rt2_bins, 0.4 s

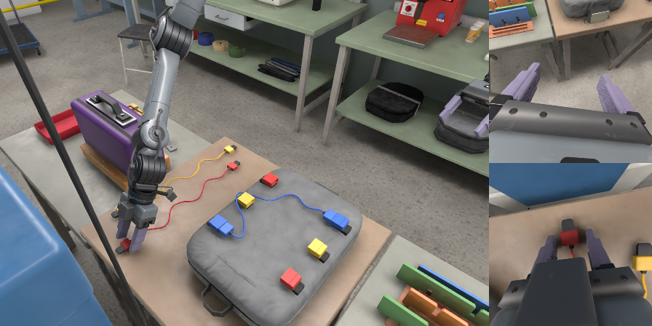R 491 -502 20, 41 -31 -86, -61 -79 0, 50. L 186 382 220, 46 -60 -66, -85 -50 -13, 94. Base. Camera 982 -167 747, -74 -5 -67, -7 100 0

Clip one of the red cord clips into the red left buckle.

0 128 128 128 128 128 128 228 128 128 128 128 128 128 0 128 128 128
